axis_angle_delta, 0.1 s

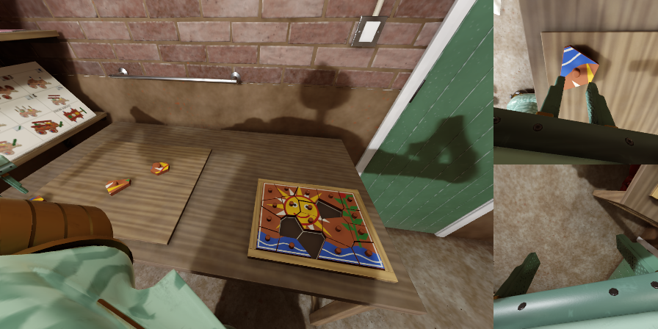R 402 -364 1000, 1 1 -100, 42 91 1, 110. L -4 803 881, 1 -2 -100, 96 29 1, 31. Base. Head 37 42. Camera 174 51 1283, 59 45 -67, 60 -80 0

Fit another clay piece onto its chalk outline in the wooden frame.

right position: 0.0 0.0 0.0
left position: 0.0 0.1 0.0; rotation: 0.79 0.60 -0.13 0.6
base: 0.0 0.0 0.0
